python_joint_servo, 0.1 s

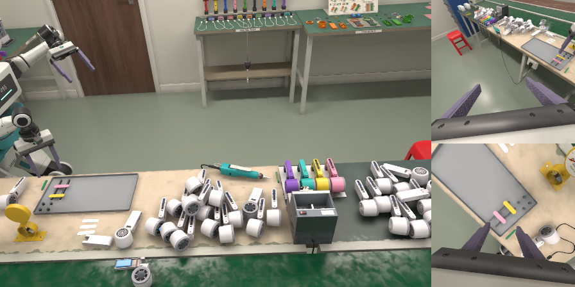R joints 100 65 -86 92 -85 102 -100, 467 -392 864, 1 0 -100, -79 -61 -1, 74. L joints 108 50 -70 117 89 -78 39, 492 111 1045, 60 -38 -71, -54 -84 0, 128. Torso joints 203. Base. Camera 1228 -1410 1752, -5 79 -61, 100 1 -6
right.servo_j([1.743, 1.128, -1.500, 1.606, -1.488, 1.785, -1.742])
right.gripper.move(0.074)
left.servo_j([1.884, 0.877, -1.221, 2.043, 1.548, -1.367, 0.680])
left.gripper.move(0.128)
torso.move(0.203)
base.move(0.000, 0.000, 0.000)

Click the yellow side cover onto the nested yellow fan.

right.servo_j([1.715, 1.140, -1.508, 1.579, -1.509, 1.755, -1.629])
